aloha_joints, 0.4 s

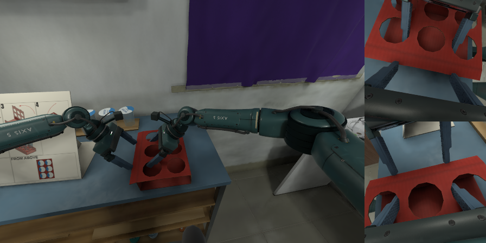R joints 88 7 -104 73 -52 45 -55, 467 148 803, -14 68 -72, 98 21 0, 101. L joints 83 68 -92 107 -70 57 -48, 451 218 812, 12 -56 -82, -98 -21 0, 109. Torso joints 265. Base. Camera 114 5 1209, 81 5 -59, 7 -100 0
[1.440, 1.181, -1.598, 1.859, -1.213, 0.994, -0.835, 0.99, 1.534, 0.129, -1.808, 1.274, -0.910, 0.777, -0.966, 0.92, 0.265, 0.000, 0.000, 0.000]

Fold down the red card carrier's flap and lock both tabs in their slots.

[1.415, 1.138, -1.610, 1.844, -1.236, 0.960, -0.821, 1.00, 1.511, 0.121, -1.803, 1.254, -0.905, 0.785, -0.990, 0.83, 0.264, 0.000, 0.000, 0.000]
